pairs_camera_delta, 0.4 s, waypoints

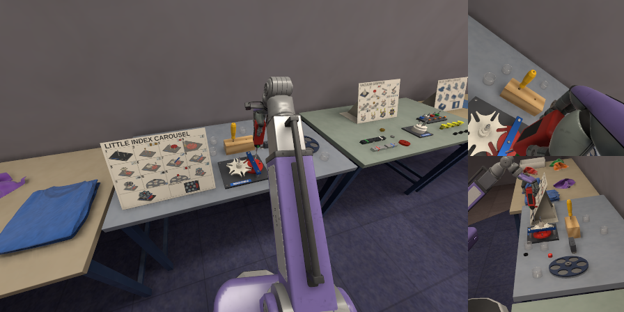R 102 -116 677, 0 76 65, -13 -64 76, 36, tips 18 17 122, 21 68 123, 4 67 123, -13 66 119, -28 64 108. Base. Camera 644, 0 -74 -67

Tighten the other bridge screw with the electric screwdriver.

position x=-25 y=-52 z=+68 rotation rx=+0.0 ry=+7.1 rz=+6.3 grip=-15 thumb thumb_x=-2 thumb_y=+39 thumb_z=-15 index index_x=+0 index_y=-23 index_z=-7 middle middle_x=+0 middle_y=-11 middle_z=-4 ring ring_x=+1 ring_y=-6 ring_z=-2 little little_x=+0 little_y=+0 little_z=+0
